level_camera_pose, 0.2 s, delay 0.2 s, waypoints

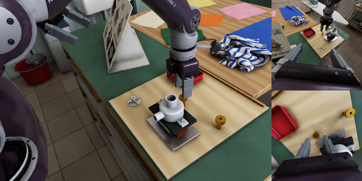R 93 423 479, 1 100 1, 24 0 -97, 46. L -214 246 605, 82 56 -14, -23 8 -97, 94. Base. Camera 1393, -9 65 76, 99 14 0
R523606370501600501524500403046 L447562401582556486477508403094 B500500500

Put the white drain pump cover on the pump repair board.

R521595366511599501522499403046 L446561401582556486477509403094
